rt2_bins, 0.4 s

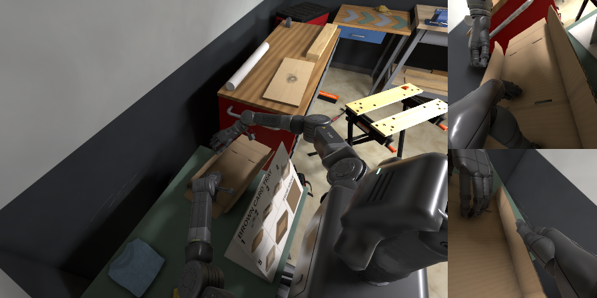R 513 -442 839, 13 11 -99, 74 65 17, 0, tips 64 96 80, 23 79 105, 4 84 111, -13 79 106, -32 68 91. L 440 -239 815, 1 -3 -100, -23 97 -3, 96, tips 15 11 122, 21 -105 124, 4 -106 125, -12 -106 122, -28 -105 102. Base. Camera 167 184 1689, 31 -57 -76, -89 -46 -2

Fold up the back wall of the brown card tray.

0 143 124 130 133 133 97 255 128 128 128 128 129 129 128 128 128 128 128 128 128 128 128 128 128 128 128 128 128 0 128 128 128 128 128 128 128 128 128 128 128 128 128 128 128 128 128 128
